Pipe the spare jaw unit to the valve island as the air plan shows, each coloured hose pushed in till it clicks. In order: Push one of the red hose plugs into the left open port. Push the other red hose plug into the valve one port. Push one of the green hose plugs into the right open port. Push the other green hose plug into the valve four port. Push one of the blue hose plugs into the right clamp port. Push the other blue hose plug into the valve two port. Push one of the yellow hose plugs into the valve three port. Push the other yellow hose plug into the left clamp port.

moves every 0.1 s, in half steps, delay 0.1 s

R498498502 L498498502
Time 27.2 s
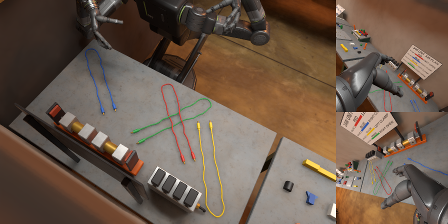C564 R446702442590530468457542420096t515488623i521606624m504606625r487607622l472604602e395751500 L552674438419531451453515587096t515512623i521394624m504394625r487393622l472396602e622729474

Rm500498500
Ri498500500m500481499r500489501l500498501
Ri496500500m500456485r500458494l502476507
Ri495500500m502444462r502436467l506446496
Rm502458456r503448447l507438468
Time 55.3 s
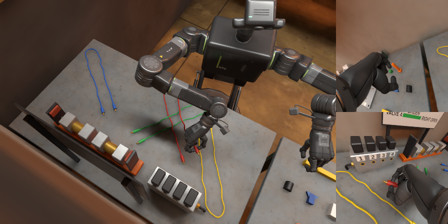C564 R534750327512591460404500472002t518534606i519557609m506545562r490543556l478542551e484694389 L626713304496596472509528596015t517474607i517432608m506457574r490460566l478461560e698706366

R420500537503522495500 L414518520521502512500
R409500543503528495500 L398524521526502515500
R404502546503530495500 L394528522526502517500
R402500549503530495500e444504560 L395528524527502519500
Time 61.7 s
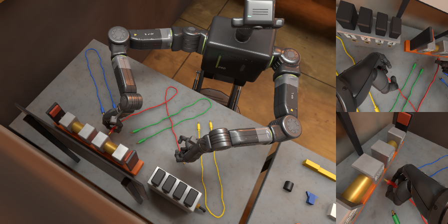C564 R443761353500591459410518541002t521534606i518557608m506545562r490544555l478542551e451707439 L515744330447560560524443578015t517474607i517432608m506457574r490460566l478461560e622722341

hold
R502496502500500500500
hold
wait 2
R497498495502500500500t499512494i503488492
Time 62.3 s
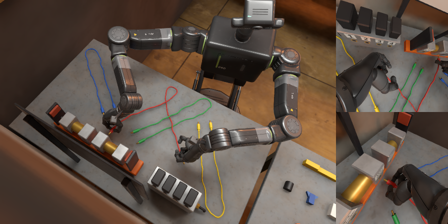C564 R443761353500591459410518540002t521534606i518557608m506545562r490544555l478542551e451707439 L515744330447560560524443578015t517474607i517432608m506457574r490460566l478461560e622722341

R493498489506500499500
R491496486
R493496487
R493498489
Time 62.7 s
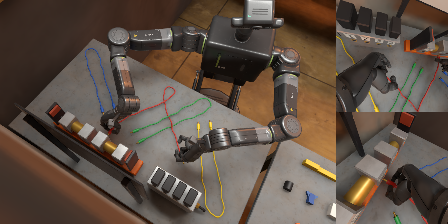C564 R441761350501592462410517541002t520534606i518557608m506545562r490544555l478542551e452707436 L515744329446560560524443578015t517474607i517432608m506457574r490460566l478461560e622722341

R495498489
R498496492
Rt499513494i503487492
Rt500515492i503485490
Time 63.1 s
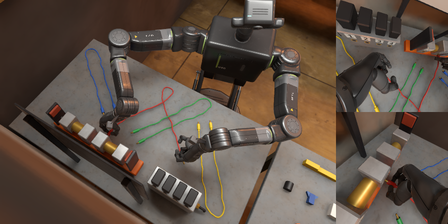C564 R440761349501592462410517541002t519534606i518557608m506545562r490544555l478542551e452707435 L515744330447560560525443579015t517474607i517432608m506457574r490460566l478461560e622722341

Rt501518490i504482488
Rt501520488i504480486
Rt502522487i505479485
Rt502524485i505477482
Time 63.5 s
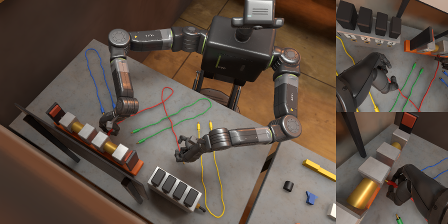C564 R440762349501592462410517541002t519534606i519557608m506545562r490544555l478542551e452707435 L515744330447560560525443578015t517474607i517432608m506457574r490460566l478461560e622722341

R501494496
R498494490502502500500
R497494486504502499500
R496494482504504499500
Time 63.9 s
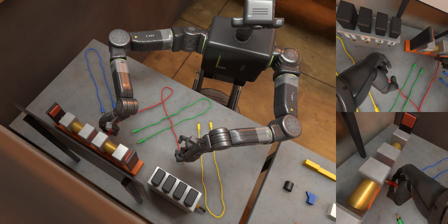C564 R439761349501593463411517542001t518535605i519557608m506545562r490544555l478542551e452707433 L515744330446560560525443579015t517474607i517432608m506457574r490460566l478461560e622722341

R496494480 L502498500
R496494480500502498500
R495494479500502498500
R495494479500502500500
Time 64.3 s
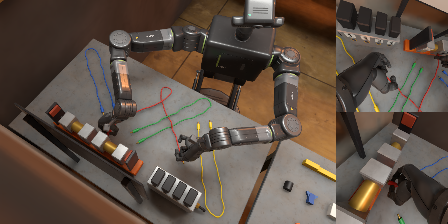C564 R439761348501594465413518545001t515535605i518558608m506545562r490544555l478542551e453706431 L515744330447560560525443579015t517474607i517432608m506457574r490460566l478461560e622722341

R495494479500504500500
R497494478500506500500
hold
hold
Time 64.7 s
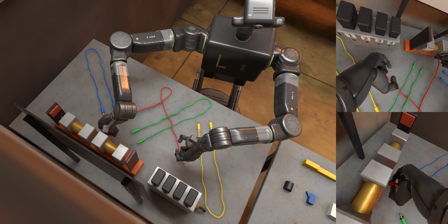C564 R439761347500594465415518549000t513536604i518558608m506545562r490544555l478542551e454706429 L515744330446560560525443579015t517474607i517432608m506457574r490460566l478461560e622722341

hold
R499494480500506500500
R501494479504512499500
R501492477507510496500
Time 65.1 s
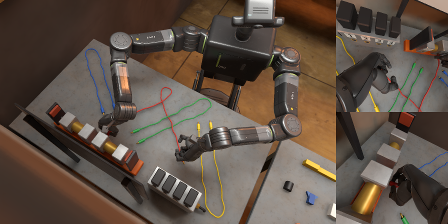C564 R439761347498594466417518553000t512536604i518558608m506545562r490544555l478542551e454706427 L515744330446560560525443579015t517474607i517432608m506457574r490460566l478461560e622722341

R499492478509502494500
R499494480503498497500
R501496485497498503500
R501498487490498509500
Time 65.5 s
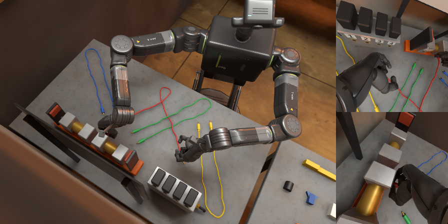C564 R439761346499595469419517556000t513536604i518558608m506545562r490544555l478542551e455705424 L515744330446560560525443579015t517474607i517432608m506457574r490460566l478461560e622722341

R501500487488498509500
R501498487495496503500
R501496487502496498500
R501496487503498497500
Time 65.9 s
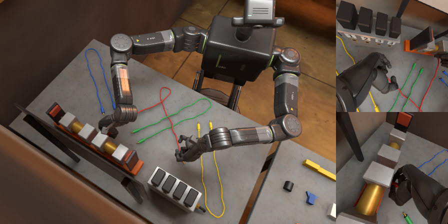C564 R439761346497594465418517555000t514536604i518558608m506545562r490544555l478542551e454706426 L515744330446560560524443579015t517474607i517432608m506457574r490460566l478461560e622722341

hold
hold
R503496495496488501500
R505498503495478503500e491494531
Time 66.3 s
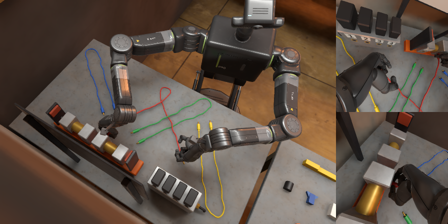C564 R439761346498594466417518553001t514536605i519558608m506545562r490544555l478542551e454706427 L515744330446560560524443578015t517474607i517432608m506457574r490460566l478461560e622722341

R506498507495476503500
R506498509497482503500
R506498509498490502500
hold
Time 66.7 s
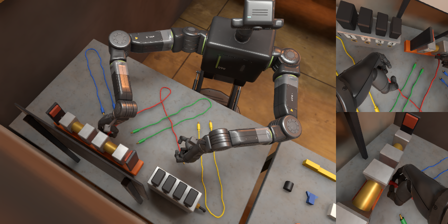C564 R439761346500593463411517542001t518535605i519558608m506545562r490544555l478542551e453705432 L515744329446560560524443578015t517474607i517432608m506457574r490460566l478461560e622722341

R505498505500498500500
hold
hold
Rt500512494i502487493
Rt499500500i500499500
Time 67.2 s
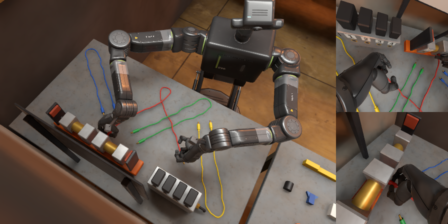C564 R439761347501593463411517541001t518535605i519558608m506545562r490544555l478542551e453705432 L515744329446560560524443578015t517474607i517432608m506457574r490460566l478461560e622722341

Rt500499500i499500500
Rt500499499i499501499
Rt500498500i500501499
Rt500497501i500501499
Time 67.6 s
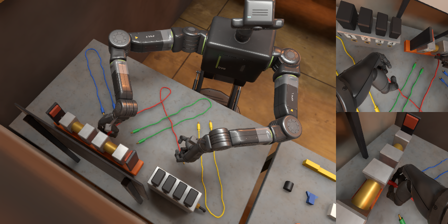C564 R439761347501593463411517541004t518533606i519560609m506545562r490544555l478542551e453705432 L515744330446560560524443578015t517474607i517432608m506457574r490460566l478461560e622722341

Rt499494501i499506499m500499504r500498504l500499503
Rt499493501m500498507
Rt499497500i499503500m500499508r500498507l501498506
Rt500501500m500499507r500499503l500499503
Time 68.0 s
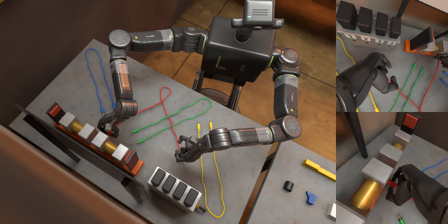C564 R439761347501593463411517541013t518527607i518566608m506543567r490542559l478541553e453706433 L515744330447560560524443578015t517474607i517432608m506457574r490460566l478461560e622722341

R501484506m500500505l500500503 L516490496502496498500
R501462514r500500502l500500502 L536478488507490494500
R509442529t500498500i500503500r500500503 L563462478510482490500
R521434547m500500501r500500502 L581452469513474485500
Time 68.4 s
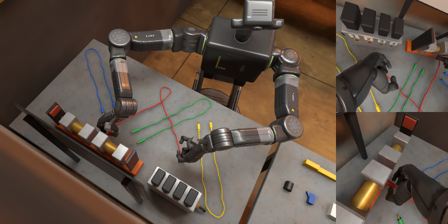C564 R439757349501593463411517541011t518529607i517565608m506543573r490541563l478540557e452704436 L519742328445559559519440578015t517474607i517432608m506457574r490460566l478461560e626719340

R525438554r500500502l501500501 L594448464517472484500
R524448550r500500502 L598448461519470483500
R531464530500496500500 L598452461521470483500
R548478501500488502500r500499501l500499501 L598458461521470485500
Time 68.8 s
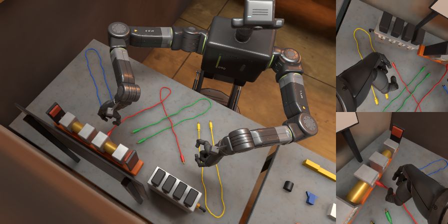C564 R443746359500593462410517541014t518526607i517568608m506543574r490541565l479540559e451704443 L538732320440559554496431572015t517474607i517432608m506457574r490460566l478461560e637712339

R567486479501478504500 L598466461522472487500
R587488468499472506500 L599472459522470487500
R601488465498466509500e512478460 L600478461522470489500
R607490463498464509500e514476454 L600486463523470491500
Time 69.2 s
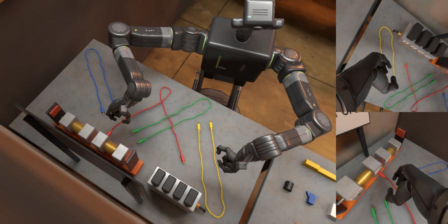C564 R458743354503593462405514526015t518526607i517568608m506543574r490540566l478539559e452701437 L557725311435557550475422557015t517474607i517432608m506457574r490460566l478461560e647708340

R607494463497464507500e518474451 L600492463523470491500
R606502461497466507500e518484445 L598498461525470492500
R602508462497466507500e522486442 L596506462525470494500
R604514462495464505500e524486443 L596514462525472494500
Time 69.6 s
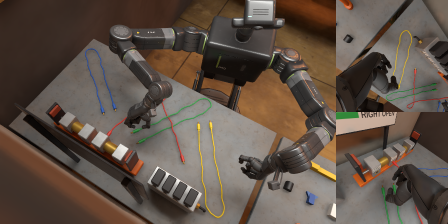C564 R480743346507592462400508502015t518526607i517568608m506543574r490540566l478539559e456697426 L577724303427553544461416536015t517474607i517432608m506457574r490460566l478461560e656708342

R603516464495466505500e527488440 L598518463524472497500
R603522464495466505500 L597522466524470497500
R601526465495466505500 L587520468520474499500e530496507
R599532465493466506500 L568516474518478500500e523492509
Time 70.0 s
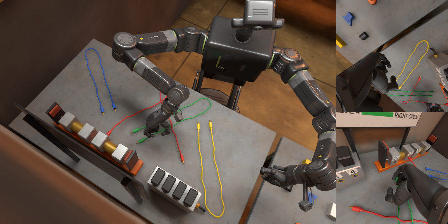C564 R501747338513592462403504477015t518526607i517568608m506543574r490540566l478539559e462695413 L596728295420548537453412512015t517474607i517432608m506457574r490460566l478461560e664709343

R587540468495470505500 L544508486510486500500
R569548470497476503500 L520504496
R545552473496486501500
R524554480 L498498502500500500500
